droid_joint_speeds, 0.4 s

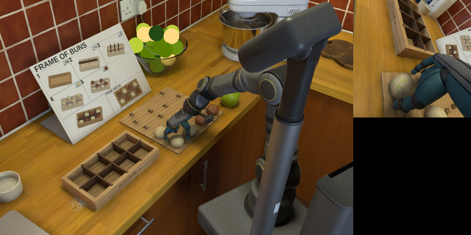R joints 17 6 20 122 47 44 -95, 415 118 39, 0 0 -100, 40 92 0, 40, tips 13 3 105, 13 75 105, 5 37 62. Torso joints 524. Base. Camera -422 614 927, 67 -39 -63, -51 -86 0

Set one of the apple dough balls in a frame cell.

[0.00, 0.00, 0.00, 0.00, 0.00, 0.00, 0.00, 0.62, 0.000, 0.013, 0.000, 0.000, -0.021, 0.001, 0.000, 0.002, 0.000, 0.000, 0.000, 0.000, 0.000]
